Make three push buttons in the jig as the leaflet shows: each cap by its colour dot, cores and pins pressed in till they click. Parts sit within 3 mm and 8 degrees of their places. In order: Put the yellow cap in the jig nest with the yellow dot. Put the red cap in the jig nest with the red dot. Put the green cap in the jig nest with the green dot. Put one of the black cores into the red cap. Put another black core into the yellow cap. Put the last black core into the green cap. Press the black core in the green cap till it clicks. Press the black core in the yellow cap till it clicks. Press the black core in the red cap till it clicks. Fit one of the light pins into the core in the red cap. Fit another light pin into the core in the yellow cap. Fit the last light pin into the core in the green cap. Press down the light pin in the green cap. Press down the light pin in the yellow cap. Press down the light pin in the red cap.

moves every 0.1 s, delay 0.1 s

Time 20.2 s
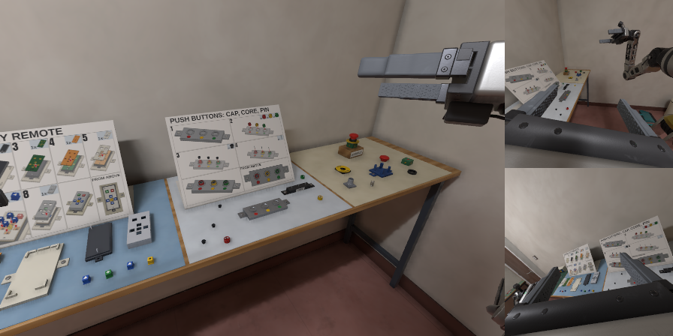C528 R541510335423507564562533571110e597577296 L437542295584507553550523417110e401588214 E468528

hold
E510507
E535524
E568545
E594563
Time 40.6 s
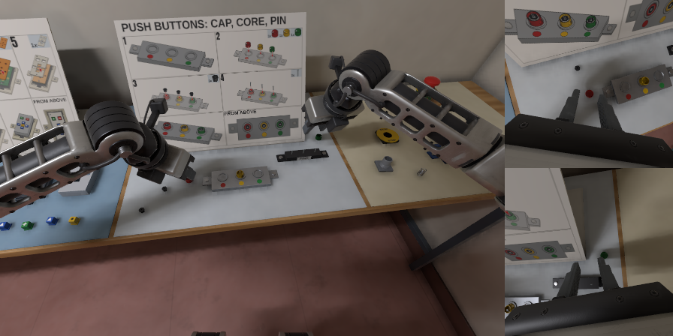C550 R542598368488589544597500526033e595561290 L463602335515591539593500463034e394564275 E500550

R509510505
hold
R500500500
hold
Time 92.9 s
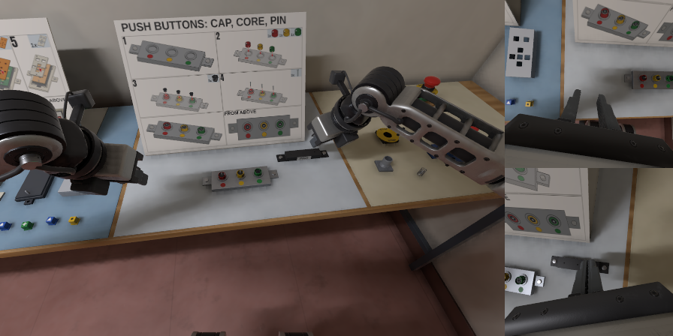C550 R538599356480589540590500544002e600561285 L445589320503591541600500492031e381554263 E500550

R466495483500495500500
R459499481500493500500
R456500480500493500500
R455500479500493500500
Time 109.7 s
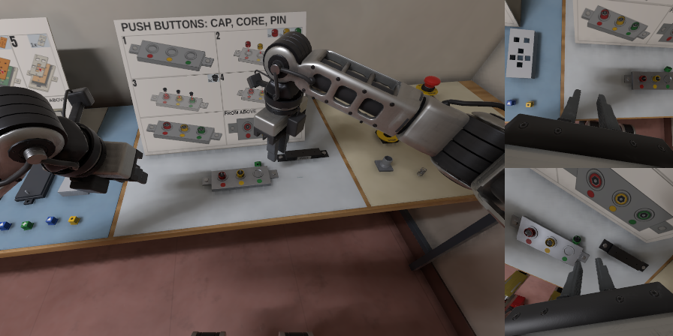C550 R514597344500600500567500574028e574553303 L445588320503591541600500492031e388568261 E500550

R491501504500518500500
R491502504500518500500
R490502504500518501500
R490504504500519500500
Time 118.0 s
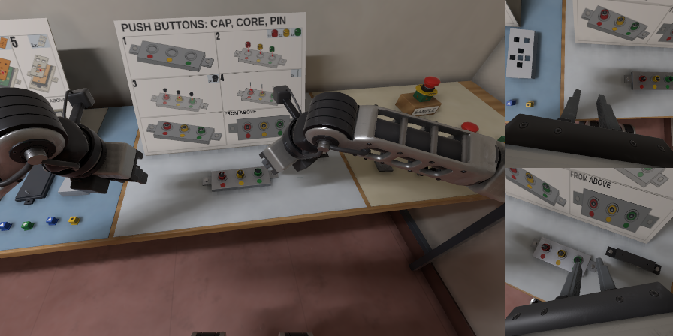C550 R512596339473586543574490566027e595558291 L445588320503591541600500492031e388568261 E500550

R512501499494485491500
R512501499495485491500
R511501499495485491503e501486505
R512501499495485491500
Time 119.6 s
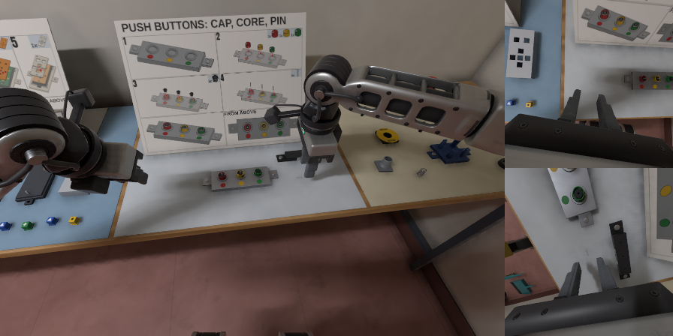C550 R533603338504600501492499600030e592545298 L445588320503591541600500492031e388568261 E500550

hold
hold
hold
R500507500500500500488
R500514500500499500485
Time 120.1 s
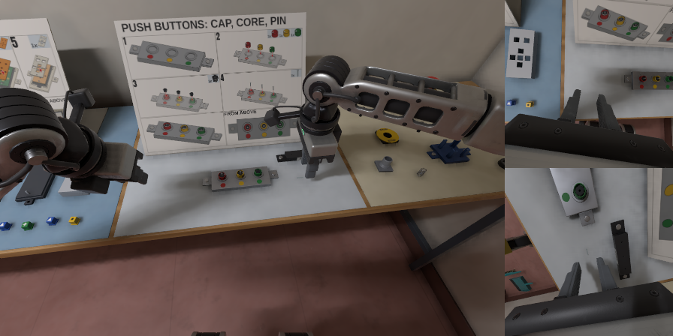C550 R533603338505600501492500600030e591545299 L445588320503591541600500492031e388568261 E500550

R500515500
R500512500
R500509500
R500508500
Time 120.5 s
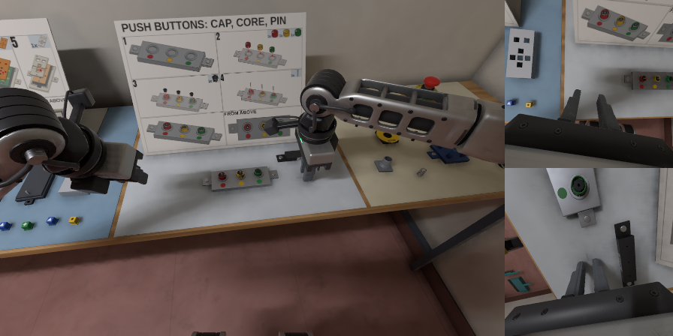C550 R533609338505600501491500600015e591548298 L445588320503591541600500492031e388568261 E500550

R500505500
hold
hold
R500501500500500500485
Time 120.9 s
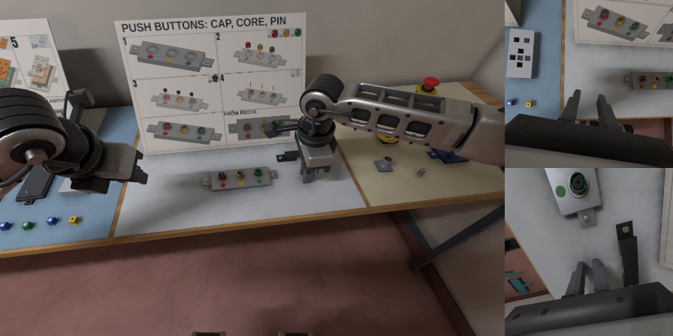C550 R533611338505600501491500600015e590548298 L445588320503591541600500492031e388568261 E500550

hold
hold
hold
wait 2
R500494501
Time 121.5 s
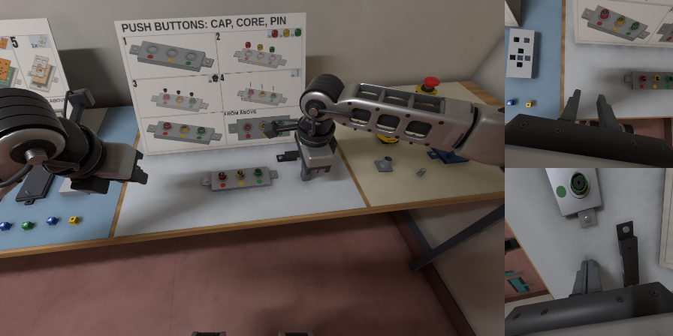C550 R533611338505600501490500600001e590548298 L445588320503591541600500492031e388568261 E500550

R500486501
R499482500
R496483499499500501500
R491485498498500506500
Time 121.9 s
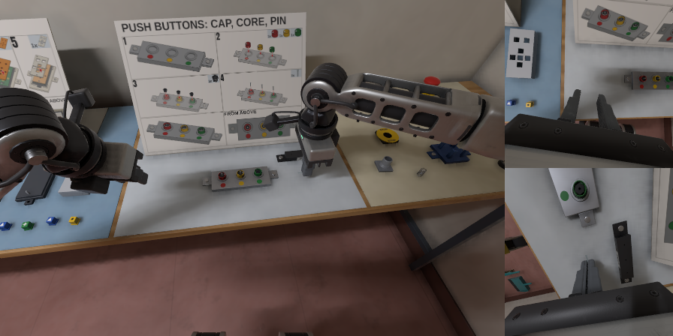C550 R532605338504600501491500600001e591546299 L445588320503591541600500492031e388568261 E500550

R484487497498499511500
R479488496497498515500
R474487495496498517500
R473486495496498518500
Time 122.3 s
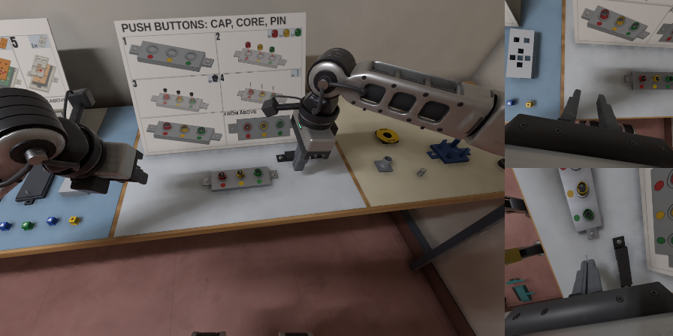C550 R525599336487599497489502599001e592546298 L445588320503591541600500492031e388568261 E500550

R473485495496498519500
R473485495496498519500
R473486495497498519500
R473488495497498519500
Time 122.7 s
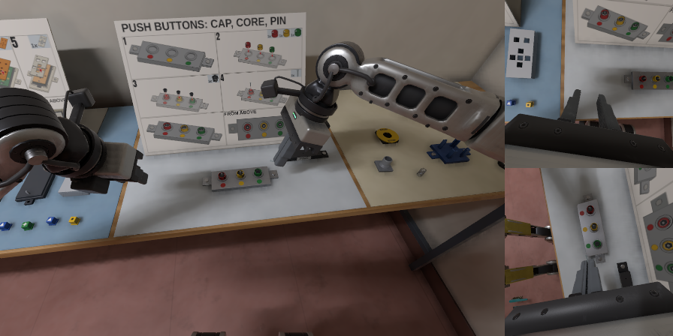C550 R512592334458590490484504599001e592550296 L445588320503591541600500492031e388568261 E500550

R475490495496498518500
R477493496496498518500
R479495496496498519500
R481495496496498519500
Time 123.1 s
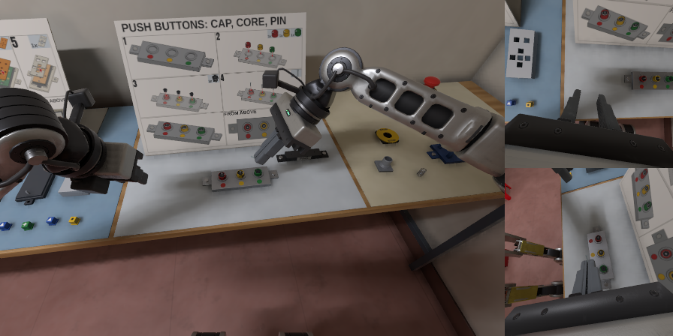C550 R503589332438577484481505598001e592555295 L445588320503591541600500492031e388568261 E500550

R481496496496498518500
R481497496497498518500
R481497497497498519500
R482497497496499519500
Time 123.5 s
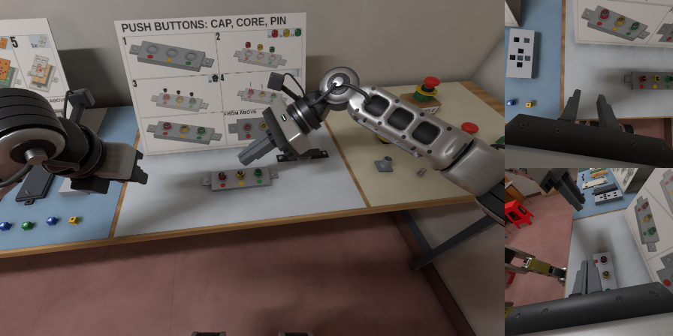C550 R495587330420556478476504597001e590563292 L445588320503591541600500492031e388568261 E500550

R482497496496498518500
R482496496496498518500
R482496496496498519500
R483497497497499519500
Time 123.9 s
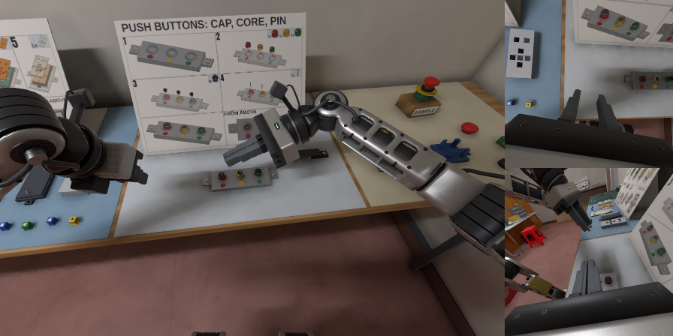C550 R486586329408528473472502596001e582574288 L445588320503591541600500492031e388568261 E500550

R484497497497499517500
R487497498497499514500
R491497498498499510500
R495499499499499505500
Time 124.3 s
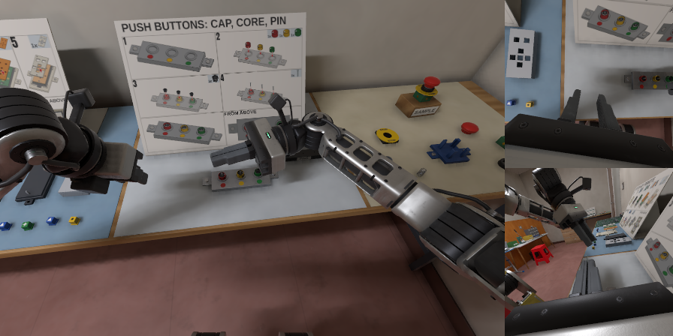C550 R481585328405508471471500596001e576579286 L445588320503591541600500492031e388568261 E500550

hold
R500500500
R501499500500500500500
R500500500 L502499500500499500496
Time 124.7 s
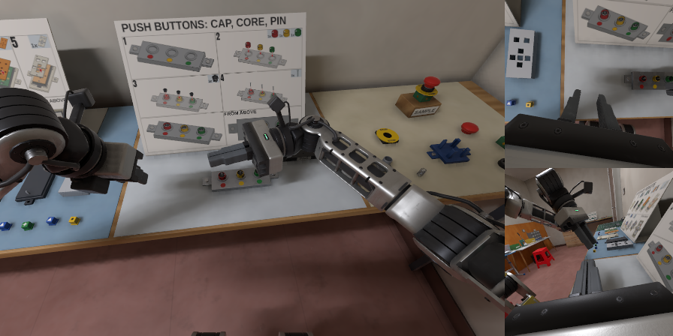C550 R480584328405505470470500595001e574580285 L445588320503591541600500492031e388568261 E500550

L510493502500498500500e505497516
L520486505500496500495e511491532
L529479508500493500500e519487545
L535475509501491500495e526482551
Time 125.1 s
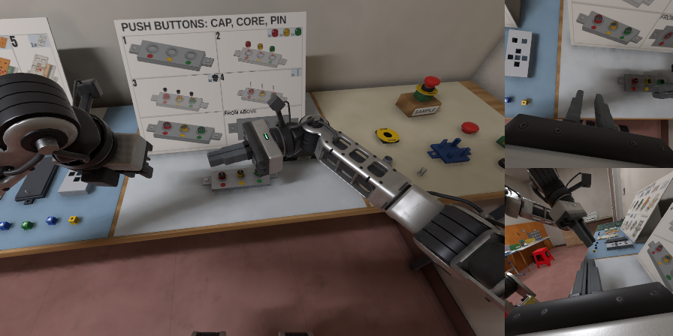C550 R480584328405505470470500595001e574580285 L450584321501591541600500497022e390566268 E500550

L538474508501491500500e530475551
L537475508501492500500e531471546
L533482508501493500500e527472536
L528490506500495500500e524474527
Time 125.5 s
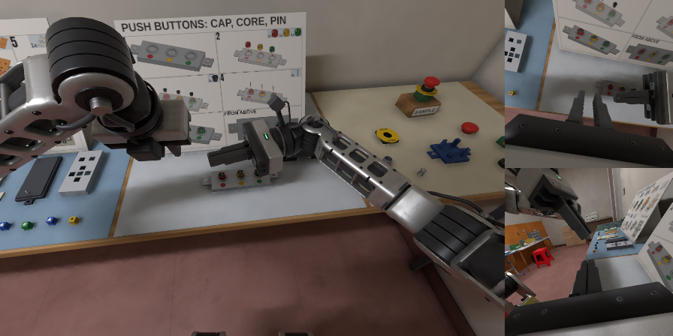C550 R480584328405505470470500595001e574580285 L466574325496591542600500509017e403557289 E500550

L525499504500497500500e518481519
L522505503500499499497e514488512
L519508503e512489509
L516508503e509491507
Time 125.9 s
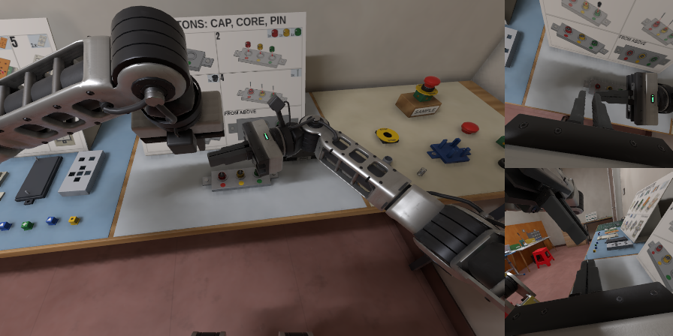C550 R480584328405505470470500595001e574580285 L476574327494591542599500514014e411548298 E500550

L510505501e505495504
Le502498501
hold
hold
hold
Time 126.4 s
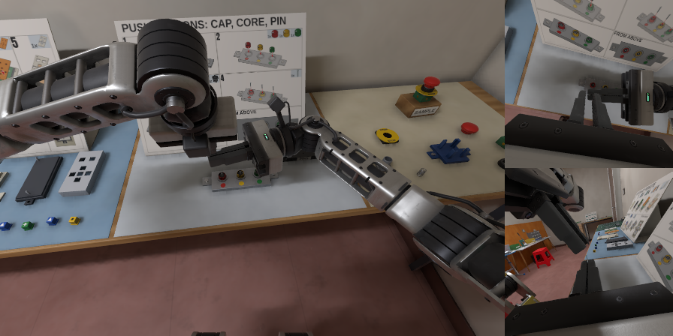C550 R480584328405505470470500595001e574580285 L480576327495591542599500513014e414546300 E500550

hold
L500505503e499498500
L501509505e498497500
L500510506e498496500
L500508504e498496500
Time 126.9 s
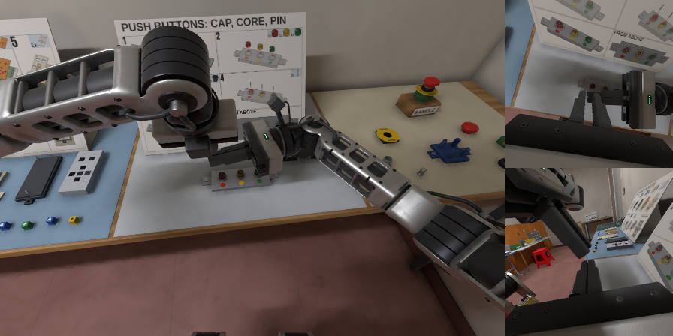C550 R480584328405505470470500595001e574580285 L480578329495591542599500513014e413545300 E500550

L500505502e499497500
hold
hold
L500500500500500500486
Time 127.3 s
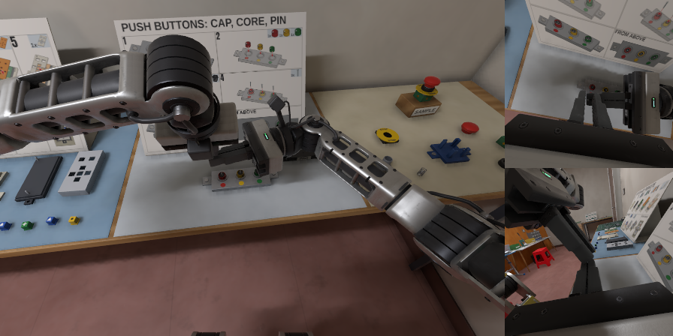C550 R480584328405505470470500595001e574580285 L480580329495591542599500513014e413544300 E500550

hold
hold
hold
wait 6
R500500500500500500519
